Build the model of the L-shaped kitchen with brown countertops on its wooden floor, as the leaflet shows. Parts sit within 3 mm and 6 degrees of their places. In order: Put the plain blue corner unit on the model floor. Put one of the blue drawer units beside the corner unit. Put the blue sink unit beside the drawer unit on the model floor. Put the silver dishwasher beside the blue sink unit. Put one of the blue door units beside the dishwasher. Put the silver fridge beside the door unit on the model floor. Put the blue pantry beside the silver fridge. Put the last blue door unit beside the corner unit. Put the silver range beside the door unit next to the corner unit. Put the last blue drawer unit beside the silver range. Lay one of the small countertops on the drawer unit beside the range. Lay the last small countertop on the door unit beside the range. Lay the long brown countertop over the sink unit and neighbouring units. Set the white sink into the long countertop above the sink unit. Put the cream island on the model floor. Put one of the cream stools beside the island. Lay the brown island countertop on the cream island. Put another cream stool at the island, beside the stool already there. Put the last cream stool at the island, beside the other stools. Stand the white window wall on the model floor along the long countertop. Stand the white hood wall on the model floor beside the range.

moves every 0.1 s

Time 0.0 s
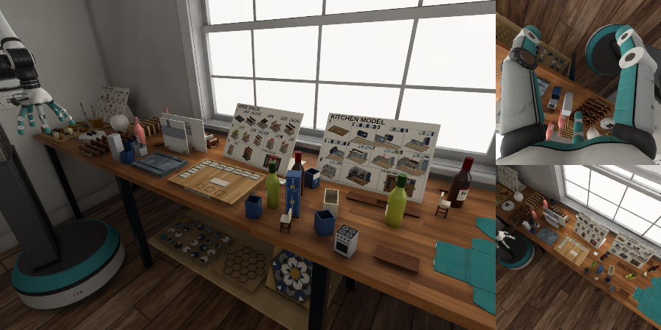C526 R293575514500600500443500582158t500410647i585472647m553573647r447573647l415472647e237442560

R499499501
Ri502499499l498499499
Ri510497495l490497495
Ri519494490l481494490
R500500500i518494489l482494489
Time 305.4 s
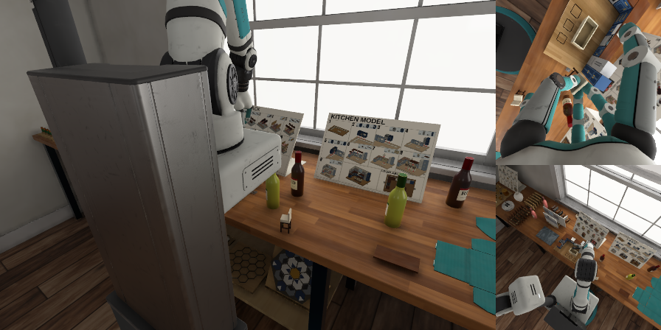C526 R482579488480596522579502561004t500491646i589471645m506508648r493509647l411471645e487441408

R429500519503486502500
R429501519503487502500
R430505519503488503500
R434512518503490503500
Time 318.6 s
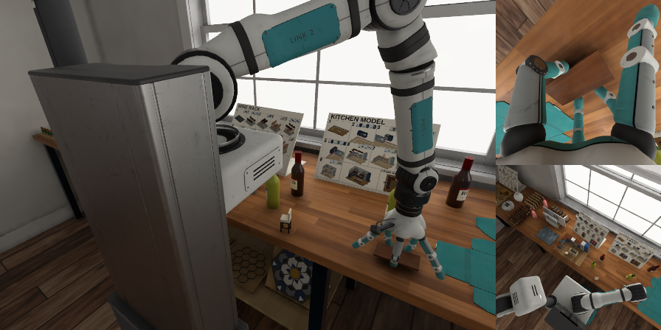C526 R600647391500600500557500582060t500462647i603466637m522531646r478531646l396466637e562490384

R489475500
R484470500
R479465500
R474458500500501499500
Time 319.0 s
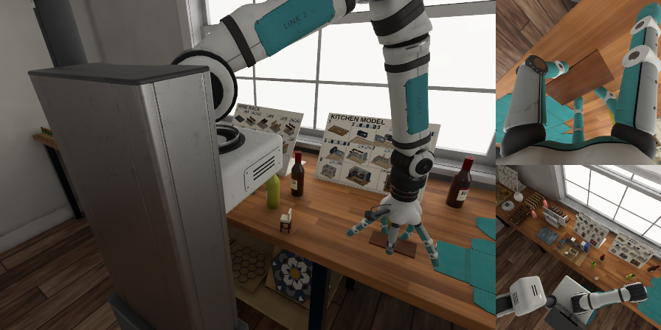C526 R594635391500600500557500582060t500462647i606466636m522531646r478531646l398467638e556478384

R469454501
R467452501500501500500
R468453500
R472459500
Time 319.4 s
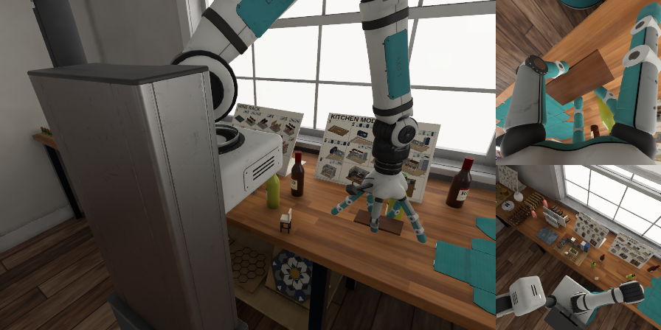C526 R581615392502600500558499581060t500462647i606466636m522531646r478531646l398467638e541459383

R476466500
R482473500500501501500
R487480500
R493489500
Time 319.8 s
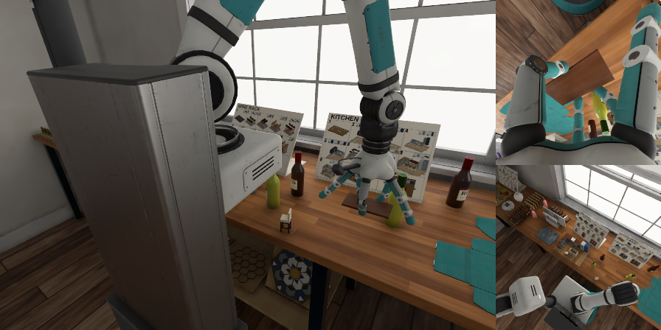C526 R573603392501600500559499581060t500462647i606466636m522531646r478531646l398467638e529449382

R497496499
R499499499
hold
Rm500497500r501497500
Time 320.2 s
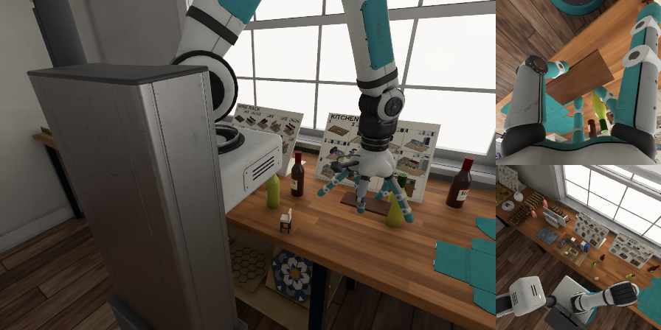C526 R572602392501600500559500581060t500462647i606466636m522531646r478531646l398467638e528448382

hold
B500502500
B501507500
B501515500
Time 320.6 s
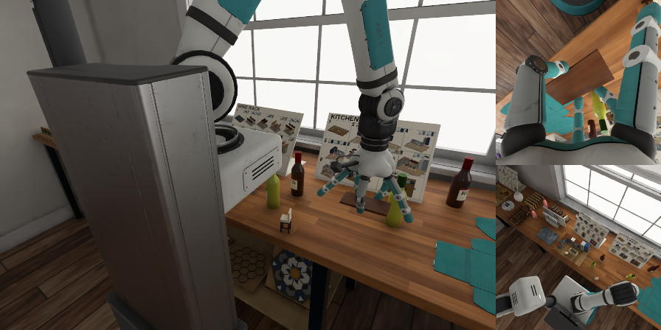C526 R572602392500600500559500581060t500462647i606466636m522531647r478531647l398467638e528448382

B502524500
B502532500
B503539500
B504545500
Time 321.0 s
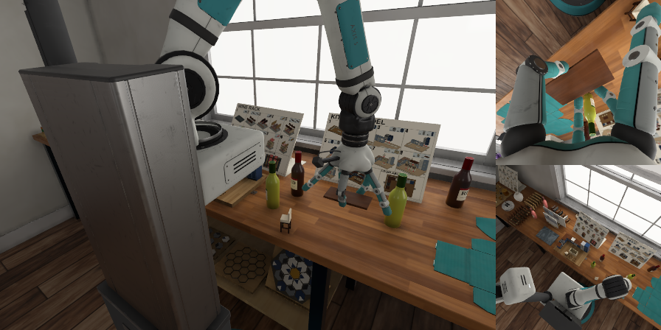C526 R561602401501600500559500581060t500462647i606466636m522531647r478531647l398467638e518448391

B504551500
B504557500
B505561500
B506565500
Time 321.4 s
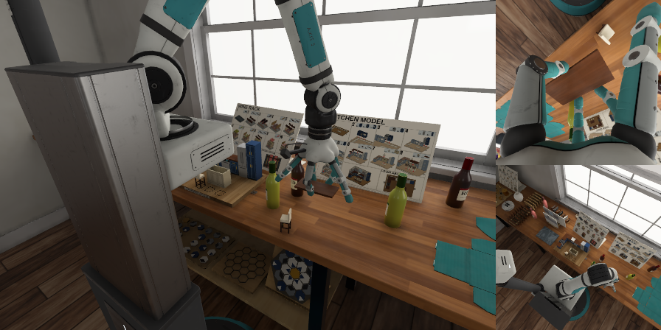C526 R543602416501600500559500581060t500462647i606466636m522531647r478531647l398467638e500448406

B505568500
B505571500
B506572500
B506572500
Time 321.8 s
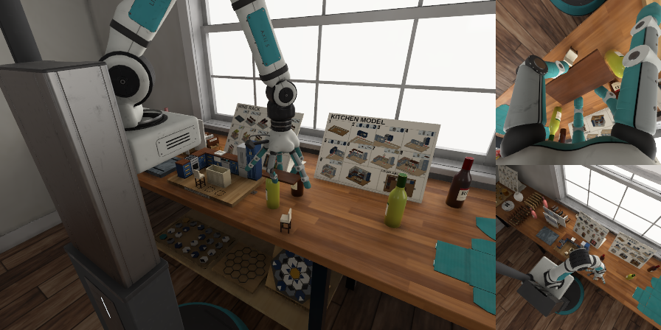C526 R520602436501600500559500581060t500462647i606466636m522531647r478531647l398467638e477448426

B506571500
B505569500
B505566500
B505563500
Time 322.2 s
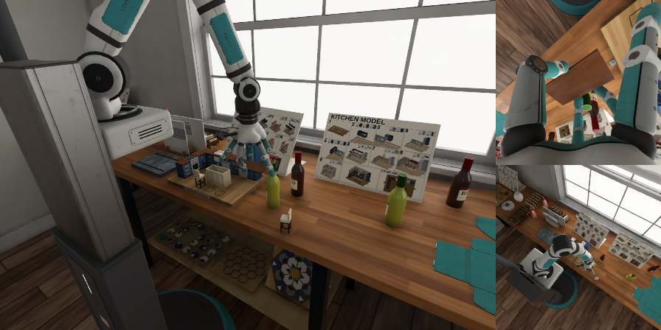C526 R497602456501600500559500581060t500462647i606466636m522531647r478531647l398467638e454448445

B505558500
B504553500
B503547501
B503541500
